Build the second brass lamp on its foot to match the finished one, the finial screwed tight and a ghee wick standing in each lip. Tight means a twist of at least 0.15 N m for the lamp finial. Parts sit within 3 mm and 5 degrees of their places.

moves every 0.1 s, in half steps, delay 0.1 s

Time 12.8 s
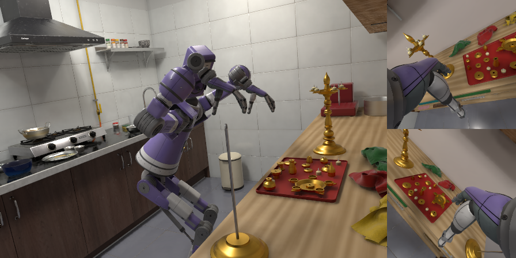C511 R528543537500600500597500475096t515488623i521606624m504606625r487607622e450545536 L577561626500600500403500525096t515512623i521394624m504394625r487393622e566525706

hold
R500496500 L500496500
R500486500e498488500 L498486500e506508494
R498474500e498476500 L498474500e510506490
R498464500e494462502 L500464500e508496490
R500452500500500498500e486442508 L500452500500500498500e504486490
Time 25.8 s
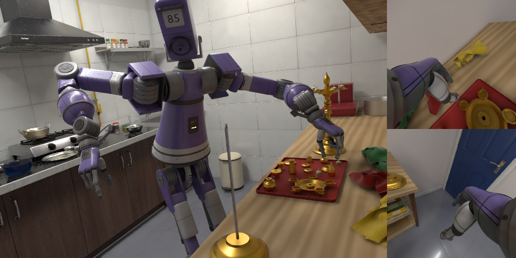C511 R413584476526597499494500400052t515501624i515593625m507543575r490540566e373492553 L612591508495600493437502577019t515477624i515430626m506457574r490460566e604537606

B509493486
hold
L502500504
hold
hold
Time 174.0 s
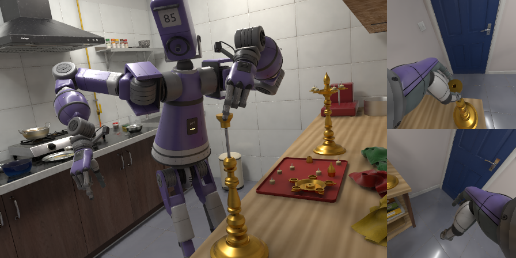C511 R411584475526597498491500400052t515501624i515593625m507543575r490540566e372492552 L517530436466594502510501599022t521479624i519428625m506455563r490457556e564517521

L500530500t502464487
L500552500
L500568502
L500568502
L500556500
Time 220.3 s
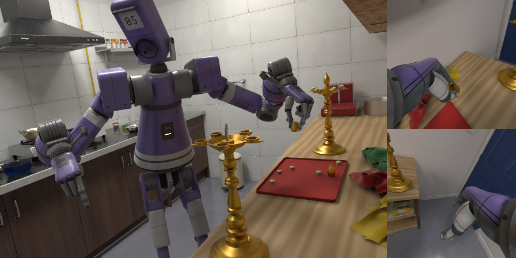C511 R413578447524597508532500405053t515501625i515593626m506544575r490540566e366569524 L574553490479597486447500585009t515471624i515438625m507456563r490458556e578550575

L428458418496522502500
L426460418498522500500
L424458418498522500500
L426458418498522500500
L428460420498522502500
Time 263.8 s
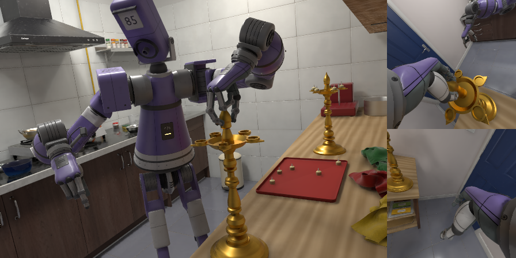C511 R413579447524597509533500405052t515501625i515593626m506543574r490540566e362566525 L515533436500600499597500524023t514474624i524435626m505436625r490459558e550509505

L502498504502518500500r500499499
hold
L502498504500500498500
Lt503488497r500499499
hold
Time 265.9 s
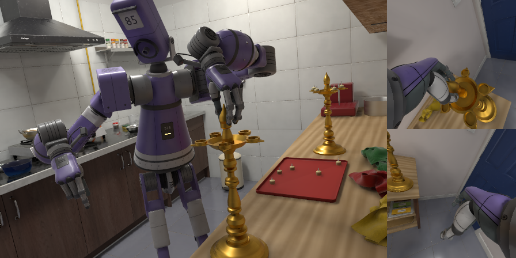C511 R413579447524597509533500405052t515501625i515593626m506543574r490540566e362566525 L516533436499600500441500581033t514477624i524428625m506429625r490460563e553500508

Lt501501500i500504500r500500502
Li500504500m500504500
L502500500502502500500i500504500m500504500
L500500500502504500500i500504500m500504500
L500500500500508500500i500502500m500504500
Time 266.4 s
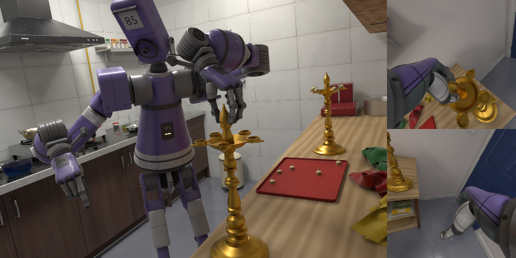C511 R413579447524597508533500405052t515501625i515593626m506543574r490540566e362566525 L516533436500600500431500572029t515478624i524433625m507435625r490460566e551500507

L498500500500534500500m500499500
L498502502500564500500t500495499i499503499m500502499r500500499e545508531
L498502502500592502500t500490499i499505499m500503499r500500497
L500500502500606502500t501487498i499507498m499506498
L498500502500612502500t501488498i499508498m499506498r500500497
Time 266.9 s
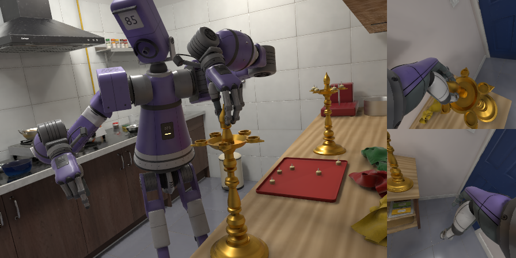C511 R413579447524597509533500405052t515501625i515593626m506543574r490540566e362566525 L516533436500600500475500597025t515475624i523434626m507436625r490460564e561503515

L498500502500614502500t501488497i499510497m500508497r500500497
L498500502500616502500m500508497
L498498502500616502500r500500497
L498498504500616502500r500499497
L500498504502614500500
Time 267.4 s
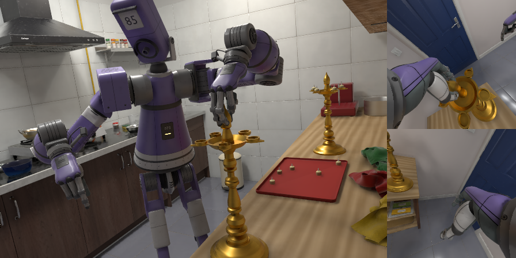C511 R413579447524597509533500405052t515501625i515593626m506543574r490540566e362566525 L516533436500600500569500572023t516473624i524434626m506436625r490460560e561511513

L500498504502602500500
L500498506500586502500t500492498i499508498m500506498r500500499
L500498506500550502500t500497499i500503499m500502499
L502498506502512500500t501500500i500499500m500499500r500500501
L502498506502470498500t501501500i500498500m500498500e533502521
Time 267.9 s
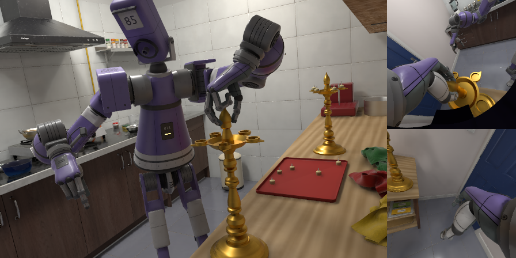C511 R413579447524597509533500405052t515501625i515593626m506543574r490540566e362566525 L515533436499600499599501512024t515474624i524434625m506436625r490459558e548508504

L502500504502436498500t501501500i500498500m500498500r500500501
L502500504502408498500t501502500i500498500m500498500
L502502502500392500500i500498500
L500500500500386502500t500501500m500500499e553486548
L500500500500386502500t500499500m500501499
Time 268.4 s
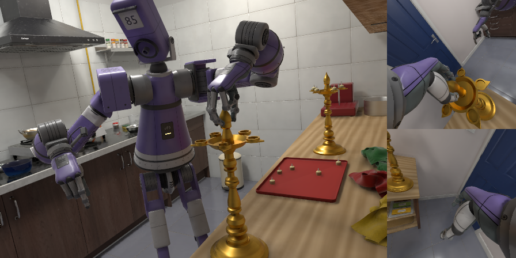C511 R413579447524597509533500405052t515501625i515593626m506543574r490540566e362566525 L516533436501600500576499565030t516476624i524430626m506431626r490459559e561510513

L500500502498386500500m500500499
L498498500498384500500
L498498500498386500500i500499500m500498500r500500501
L500500500500388500500m500498501r500501502e449464460
L500500500500400498500t499501501m500498501r500501505
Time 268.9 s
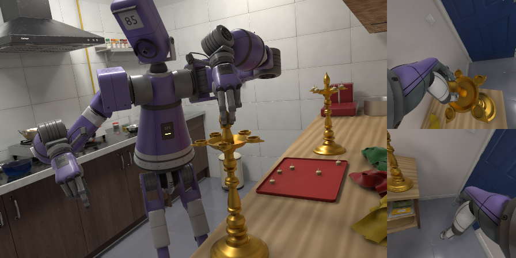C511 R413579447524597509533500405052t515501625i515593626m506543574r490540566e362566525 L516533437499600500482499598030t516475624i524430626m506431625r490459559e561503515

L500498500500416498500t499499501i500504500m500502501r500501507
L500498500500450498500t500501501i500506500m500505500r500500505
Lt500501500i500506500m500506500
Li500506500m500506500
L500500500502502498500i499501500m500505500
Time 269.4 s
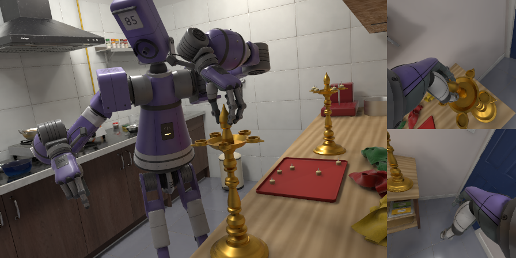C511 R413579447524597509533500405052t515501625i515593626m506543574r490540566e362566525 L516533436499600500430500572028t515477625i524434626m506435626r490460566e551498507

L500500500500504498500m500506500
L500500502500508500500t500497500i499504499m500502499
L500500502500534502500t501491499i499507499m500504498r500500499
L498500500502564500500t501488498i499508498m500505497r500500497
L498500500500592500500t501488497i499509497m500506497e555516542
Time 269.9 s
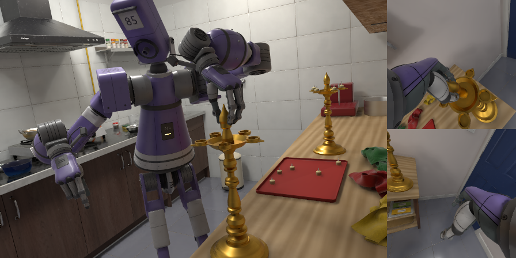C511 R413579447524597509533500405052t515501625i515593626m506543574r490540566e362566525 L516533436500600500438500579025t515476625i524435626m506437626r490460566e553499509

L498500502500606502500t500490497r500500497
L498500504500612502500t500489497r500500497
L498500502500614502500t500489497i499511497m500507497
L498498504500614502500t500489497m500508497r500500497
L498498504502616502500i498511497r500500497
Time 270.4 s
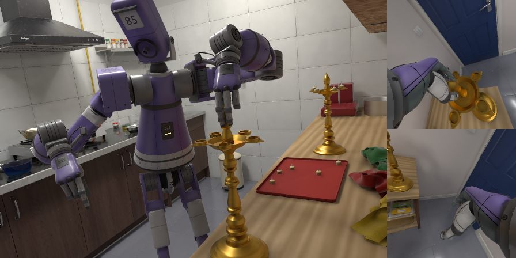C511 R413579447524597509533500405052t515501625i515593626m506543574r490540566e362566525 L516533436501600500535500594023t515474624i524435626m506437625r490460561e565507517

L498498504502616502500t501489498
L500498506500614502500r500499498
L500498506500600502500
L500498506502584500500
L502498508502552500500t502489497r500499499
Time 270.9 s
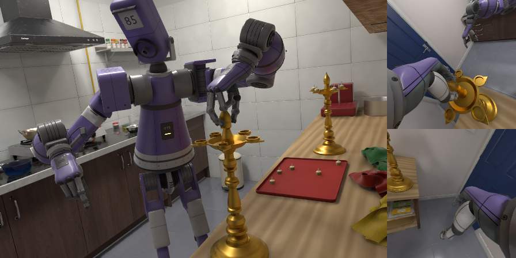C511 R413579447524597509533500405052t515501625i515593626m506543574r490540566e362566525 L515533436500600499597501525023t514474624i524435626m506437626r490459557e550508505

hold
hold
Lt504488497r499499499
Lt503491498i499508498m500506498r500499499
Lt501497499i500503499m500502499r500499500
L502498506502494498500t500501500i500499500m500499500r501501501
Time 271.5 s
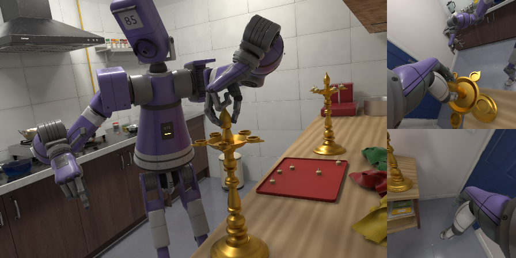C511 R413579447524597509533500405052t515501625i515593626m506543574r490540566e362566525 L515533436499600500599501510023t513474624i524435626m506437626r490457556e547508504

L502498504502466498500t500501500i500499500m500499500r500501501e539502523
L504498504500434500500t500502500i500498500m500499500
L504500504500408500500t501502500i500498500m500498500
L502500502500392500500t500503500i499496500m500498499
L500500500500390502500t500501500m500499499
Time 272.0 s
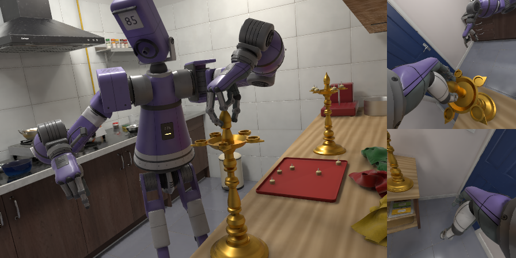C511 R413579447524597508533500405052t515501625i515593626m506543574r490540566e362566525 L515533436501600500582499557030t513477624i524432626m506432626r490458557e561509514

L500500500500388502500m500499499
L500500502500388500500e508464514
L500498500498386500500t501499500i500499500m500497500r500501503
L500498500498386500500r500501505
L500502498500386500500i501500499r500501506
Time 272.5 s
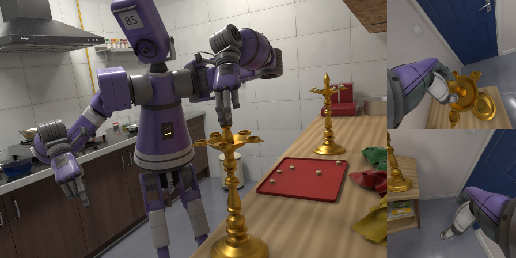C511 R413579447524597508533500405052t515501625i515593626m506543574r490540566e362566525 L516533437500600500495500600033t513477624i523429626m506430625r490459558e562501515

L500498498500398498500t501500501r500501506e441470456
L500498500500412498500t501499501i500504500m501503500r500501505
L500500502500446498500t501496500i500504500m501505500r500500503
Lt501494500i500504500m500505500
Lt500497500i500506500m500506500
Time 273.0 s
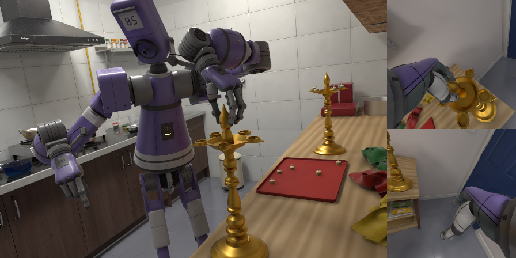C511 R413579447524597509533500405052t515501625i515593626m506543574r490540566e362566525 L515533436499600500431500573030t515476625i524432626m507431626r490460566e552497508

L500500500500502498500t500499500m500506500
R500500500 L500500500500504498500i499500500m500506500
L500500500502508500500t500494499i499502499m500501499
L500500500502532502500t501488497i499505498m500503498r500500498
L500500500500560502500t501484496i500508498m500504497r500500497
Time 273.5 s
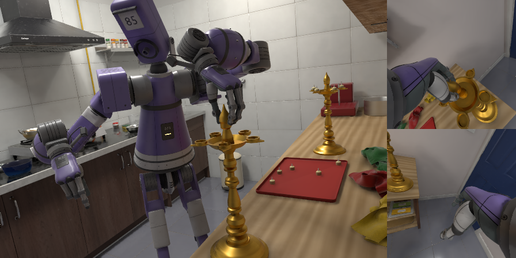C511 R413579447524597509533500405052t515501625i515593626m506543574r490540566e362566525 L516533436500600500432500574026t515476625i523433626m507436626r490460566e552497508

L500500500500586500500t501487497i500506499e555516542
L498500500500606500500r500500497
L498500500500612502500t501487497i499507498m499506498r500500497
L498500502500612502500t501486497i498509498
L498498502500612502500t501486496i498509497m499508497r500500497
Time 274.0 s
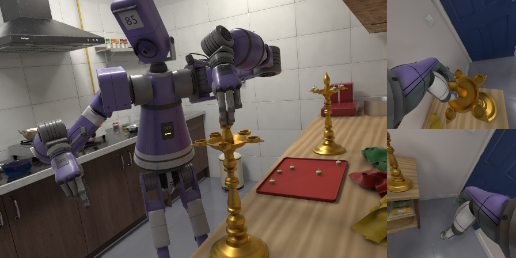C511 R413579447524597509533500405052t515501625i515593626m506543574r490540566e362566525 L516533436500600501515499599023t515473624i524434626m506435625r490460561e565505518

L498498502500608502500m500508497
L498498502500612502500i499510497r500499497
L498498502500614500500
L498498504500604500500
L498498506502590500500t501489497i499509498m500507497r500499499
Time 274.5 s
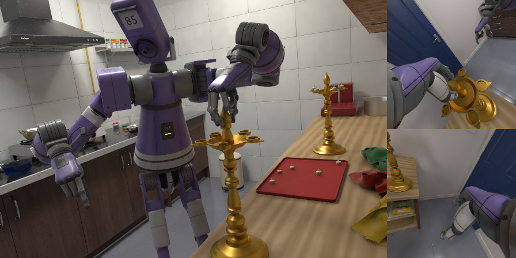C511 R413579447524597509533500405052t515501625i515593626m506543574r490540566e362566525 L515533436500600500590500543023t515472624i524434626m506435625r490459558e555509509

L500498506502558500500t501495499i499503499m500503499
L500498506500520500500t501500500i500499500m500499500r500500501
L502498504500476498500t501500500i500497500r500501501e529500517
L502498504502440496500t501501500i500497500m500498500
L502500504502414498500t501501500i500497500m500498500
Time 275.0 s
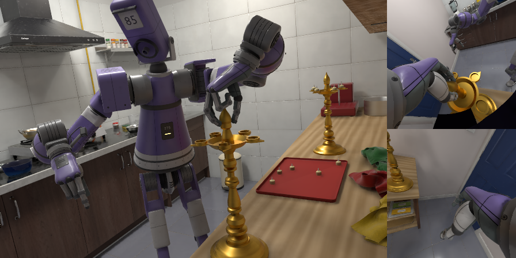C511 R413579447524597509533500405052t515501625i515593626m506543574r490540566e362566525 L515533436500600500597500523027t514474624i524432626m506433626r490459558e554508508

L502500500500396498500t501503500i500497500m500497500
L502502500498388500500m500498499e556482552
L500500500498386500500
L500500502498388500500m500499500r500501503
L500498500498384500500r500501506
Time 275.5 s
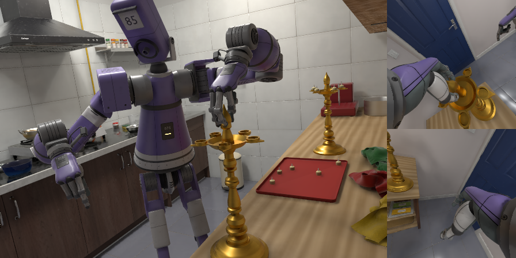C511 R413579448524597509533500405052t515501625i515593626m506543574r490540566e362566525 L516533437500600501539499592033t515477624i524429626m506430625r490459558e565504518

L500500500498386500500
L500500498498386498500i500501500r500500505e449460462
L500498498500394498500
L500498500500410498500t500499500i500502500m500502500
L500500502500442498500t500495500i500506500m500505500
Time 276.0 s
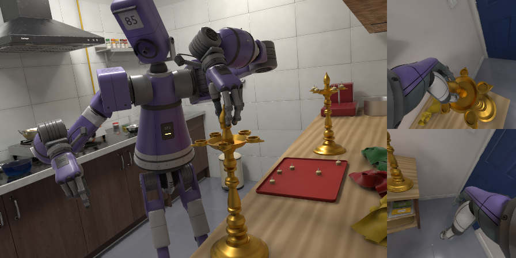C511 R413579447524597508533500405052t515501625i515593626m506543574r490540566e362566525 L516533436499600500451499587033t515477624i524429625m506429626r490460565e556497512

Lm500505500
Lt500495500i500506500m500505500
Lt500501500i500501500m500506500
L500500500500502498500
L500502500500504500500t500496499i499504499m500501499
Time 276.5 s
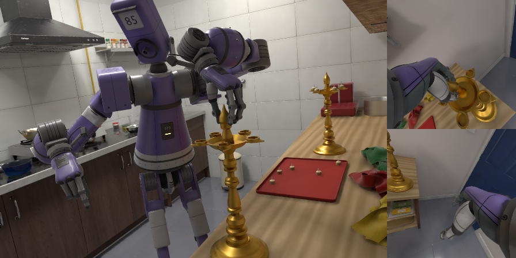C511 R413579447524597509533500405052t515501625i515593626m506543574r490540566e362566525 L516533437500600500431500572026t515476625i524433626m506436626r490460566e551496508

L500502500500526500500t501489498i499506498m500502498r500500499
L500500500500556500500t501486497i499508498m500503498r500500497
L500500500500584500500m500504498e555514540
L500500500502602502500r500500497
L498500502502612502500t501487497i499508498m500505498r500500497
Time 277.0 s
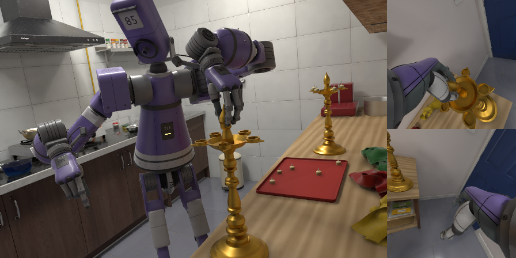C511 R413579447524597509533500405052t515501625i515593626m506543574r490540566e362566525 L516533437500600500460500592024t515474624i524434626m506436625r490460563e558498513

L498500502500614502500t501486497i498510498m500506498
L498500502500614502500i498510497m500507497r500500497
L498498502500610502500r500499497
L498498502500610502500i498511497
L498498504500614502500r500499498
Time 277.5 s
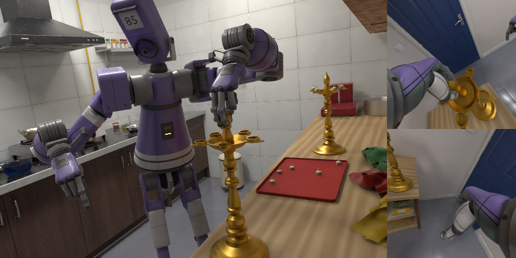C511 R413579447524597509533500405052t515501625i515593626m506543574r490540566e362566525 L516533436501600500564499577023t515472624i524433626m506435625r490459559e563508515

L498498504502606502500e434496446
L498498506502592502500r500499498
L498498506500564500500
L500498506500528500500
hold
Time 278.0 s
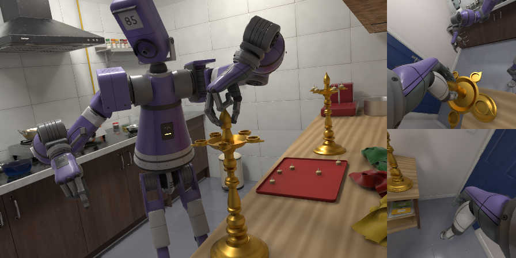C511 R413579447524597509533500405052t515501625i515593626m506543574r490540566e362566525 L515533436500600499599501511023t514473624i524434626m506435625r490458556e549507504

hold
Li499509498m500507498r500499500
Lt502494499i500504499m500503499
L500498506502494500500t500501500i499500500m500500499r500501500
L500498506502466498500i500499500m500499500r500501500
L502500504502436498500t500502500i500498500m500498500
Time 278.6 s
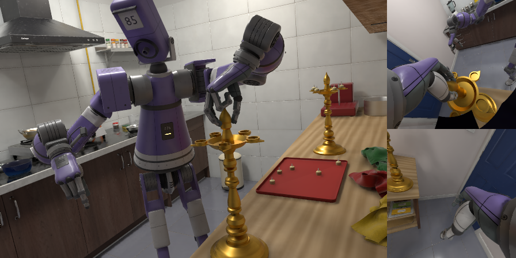C511 R413579447524597509533500405052t515501625i515593626m506543574r490540566e362566525 L515533436500600499599500514025t513474625i524433626m505434625r490458556e551507506

L502500504502408500500t501501500i500498500m500498500e574504556
L502500502500392502500t501503500i500497500m500498500
L500498500500388502500t500503500i500496500m500497500
L500500500500388502500m500498499
L500500500498388500500r500500501
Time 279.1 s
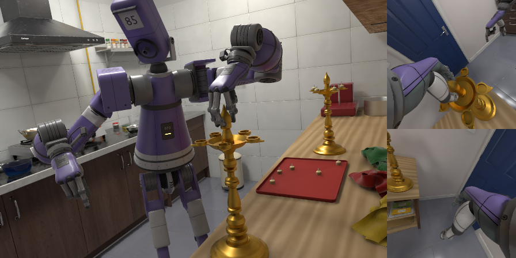C511 R413579447524597509533500405052t515501625i515593626m506543574r490540566e362566525 L516533437501600501562499579032t513477625i524429626m505430626r490458556e564506517

L500500500498392500500t501500500i500500499r500501505e488458496
L498498500500392500500
L500498500500388500500t502500500i500501500m501500501r500501506
L498498500498394498500i500501500r500501506
L500500500500412498500t501497500e439476460
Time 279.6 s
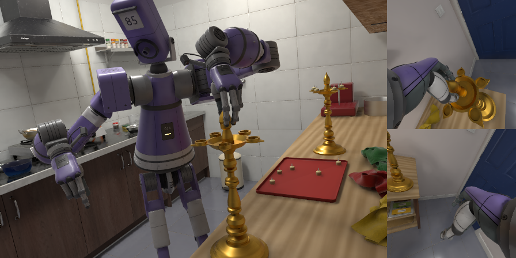C511 R413579447524597509533500405052t515501625i515593626m506543574r490540566e362566525 L516533437499600500457499590034t514478625i524428626m506429625r490459562e557496512

L500500500500444498500t500494500i500506500m500505500r500500503
hold
Lt500499500i500505500m500506500
L502500500502502500500i500501500m500505500
L500500500502504500500m500505500
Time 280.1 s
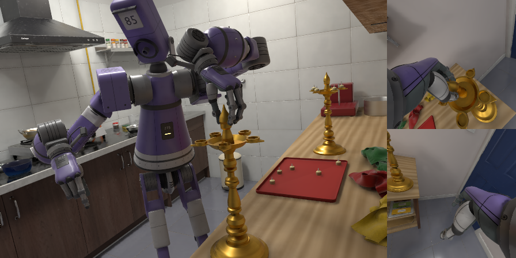C511 R413579447524597509533500405052t515501625i515593626m506543574r490540566e362566525 L516533437500600500430500572027t515475625i524433626m506434625r490460566e551494509

L500500500500506500500m500506500
L500500500500528500500t500494499i499504499m500502499
L498502500500558500500t501488498i499506499m500503498r500500498
L498502500500586502500t501485496i499508498m500505497r500500497
L498500502500604502500e559526544
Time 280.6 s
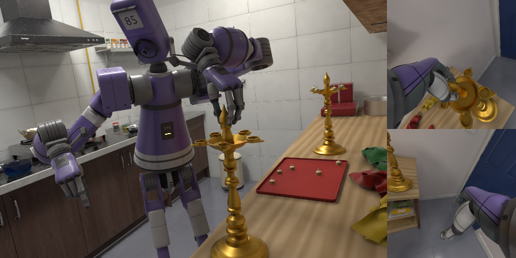C511 R413579447524597509533500405052t515501625i515593626m506543574r490540566e362566525 L516533437500600500454500589024t515474625i524434626m506436626r490460565e559497513

L498500502500610502500t501488497m500507498r500500497
L498500502500612500500t501488497i499509498m500508497r500500497
L498500502500612500500t501487497i498510498
L498500504502612502500i498511497m499509496r500500497
L498500504502614502500
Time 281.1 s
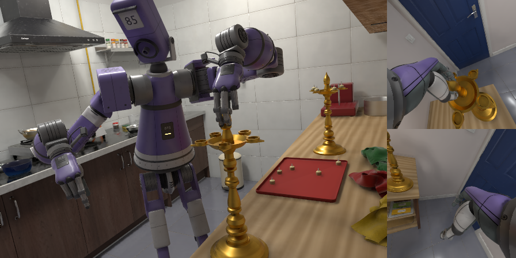C511 R413579447524597509533500405052t515501625i515593626m506543574r490540566e362566525 L516533436501600500540500592023t515472624i524433626m506436626r490460561e565504518

L498498504502614502500r500499497
L498498506502606500500
L498498508502592500500t502488497i499510497m501508497
L500498508502560500500t501494499i500504499m500504499
Lt501500500i500499500m500499500r500501501
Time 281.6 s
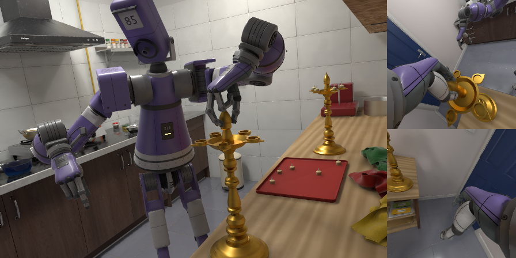C511 R413579447524597509533500405052t515501625i515593626m506543574r490540566e362566525 L515533436500600499598500522023t514473624i524434626m505436625r490459557e552507507

L502498508502482498500t501501500i500498500e524498515
L502500506502446498500t501501500i500498500m500498500e559504538
L502500504502416500500t501502500i500497500m500499500
L502500502502396500500t501504500i500496500m500497499
L500500502500388500500t500503500
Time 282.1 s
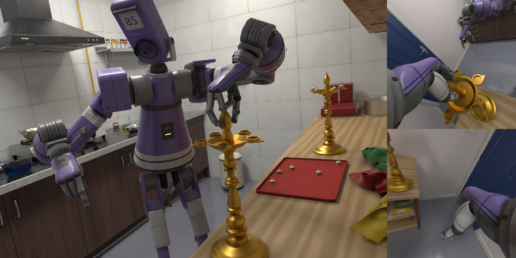C511 R413579447524597509533500405052t515501625i515593626m506543574r490540566e362566525 L516533436500600500590500543028t514475624i524431626m505432626r490460558e558507511

L500500502500386500500m500498499
L498500502500388500500r500500501e513458522
L500498500498390500500t501500500r500500504
L500498500498390500500i500501500m501499500r500500505
L500500500498384500500r500500505
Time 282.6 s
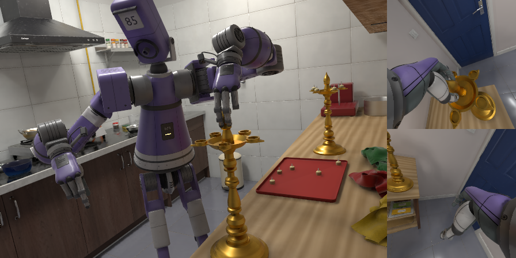C511 R413579447524597508533500405052t515501625i515593626m506543574r490540566e362566525 L516533437500600501513499599034t514477624i524428626m505430625r490460560e565500518

L500500500500392500500m501500500r500500504e439468456
L500500500500404498500
L500498500500432498500t500495500i500506500m500505500r500500502
hold
Lt500495500i499507500m500505500
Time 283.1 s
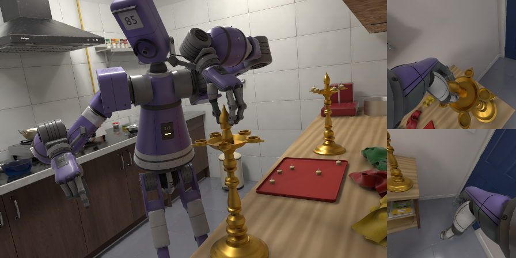C511 R413579447524597509533500405052t515501625i515593626m506543574r490540566e362566525 L516533437499600499431500572029t515476625i524431626m506431625r490460566e551493509

Lt500500499i499502499m500505500
Lm500505500
L500500500500504500500m500505500
L500500500500520500500t500493499i500505499m500500499r500500499
L498500500500550500500t501488498i500507499m500501498r500500497e533504523
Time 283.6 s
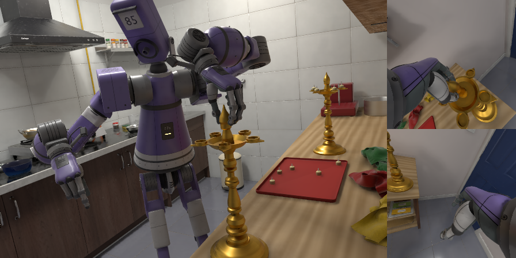C511 R413579447524597509533500405052t515501625i515593626m506543574r490540566e362566525 L516533437500600500431500573026t515476624i524433625m506437626r490460566e551493509

L498500502502578500500t501487498m500502498
L500500502502600500500t501489498i499507499m500504499r500500497
L498500500500608502500i498509498m500505498r500500497
L498500502500612502500t501490498m500506498e539534529
L498500502500608502500t502487497i498511497m500507497r500500497
